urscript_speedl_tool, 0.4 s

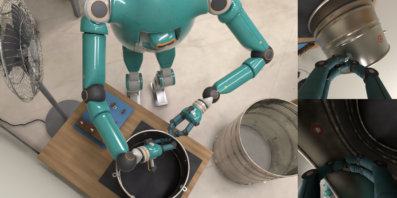R 133 1126 243, 73 55 41, -66 73 18, 6, tips 0 -14 130, 12 5 130, -12 13 131. L 143 1110 271, -70 10 -71, 57 -51 -64, 0, tips 0 3 144, 12 -9 147, -12 -4 145. Base. Camera 1253, 4 93 36, 100 -4 0

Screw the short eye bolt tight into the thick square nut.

speedl(in_tool([0.000, 0.000, 0.000, 0.00, 0.00, 0.00]), a=5) # right
rq_move(255) # right
set_thumb([0.000, 0.000, 0.000]) # right
set_index([0.000, 0.000, 0.000]) # right
set_middle([0.000, 0.000, 0.000]) # right
speedl(in_tool([-0.007, -0.008, 0.002, 0.02, 0.41, 1.93]), a=5) # left
rq_move(254) # left
set_thumb([0.000, 0.000, 0.000]) # left
set_index([0.000, 0.000, 0.000]) # left
set_middle([0.000, 0.000, 0.000]) # left
set_base([0.000, 0.000, 0.000])
